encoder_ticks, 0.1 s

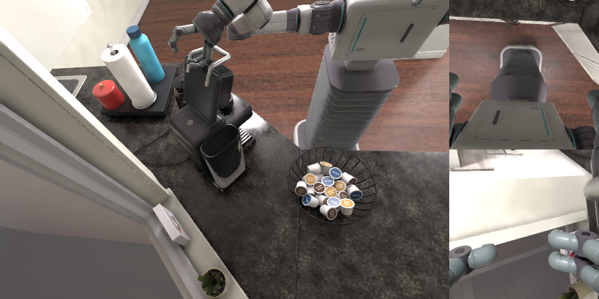R joints 110 84 -71 104 39 -97 -124, 484 -715 552, 49 -74 -46, -24 39 -89, 47, tips 0 -34 130, 12 30 131, -12 31 131. L joints 144 13 -90 68 -45 115 -24, 339 -17 580, 0 0 -100, 0 -100 0, 126, tips 0 75 145, 12 -74 147, -12 -74 147. Torso joints 316. Camera 1013 -473 955, -49 -18 -85, -11 98 -15
3302,3000,1236,3227,2495,940,641,47,0,-34,130,12,30,131,-12,31,131,3687,2193,1021,2827,1539,3361,1780,126,0,75,145,12,-74,147,-12,-74,147,316

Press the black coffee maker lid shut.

3287,3053,1239,3320,2524,909,680,50,0,-34,130,12,34,132,-12,34,131,3686,2189,1020,2821,1538,3362,1778,126,0,75,145,12,-74,147,-12,-74,147,315
